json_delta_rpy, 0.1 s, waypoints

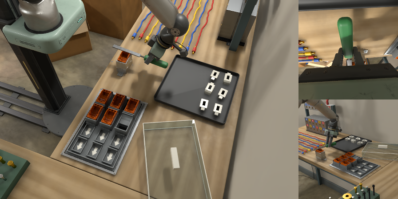R 532 0 68, -45 0 -89, -1 -100 0, 26. Base. Camera 774 -690 814, -19 54 -82, 94 35 2

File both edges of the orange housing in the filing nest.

{"arm": {"position": {"x": 3.9, "y": -3.0, "z": -1.8}, "rotation": {"roll": -0.1, "pitch": 0.5, "yaw": 0.4}, "grip": 0.18}}
